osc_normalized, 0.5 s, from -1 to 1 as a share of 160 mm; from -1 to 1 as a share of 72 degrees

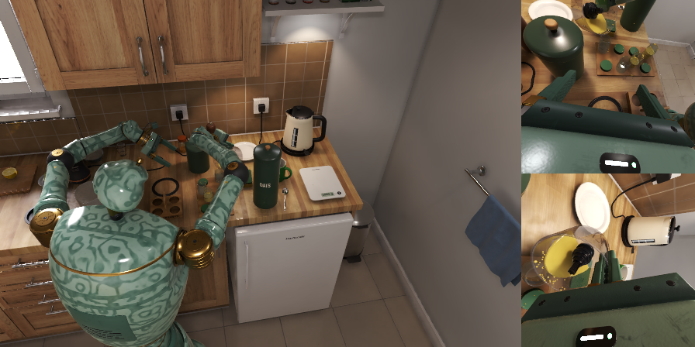R 727 -199 170, 65 -45 -61, 50 -35 79, 3. L 616 47 162, 7 -78 -62, -99 -12 5, 110. Base. Camera -591 -523 1215, 74 10 -67, 16 -99 2

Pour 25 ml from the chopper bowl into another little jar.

[0.000, 0.000, 0.000, 0.000, 0.000, 0.000, 1.00, 0.000, 0.000, 0.000, 0.000, 0.000, 0.000, -0.99, 0.000, 0.000, 0.000]
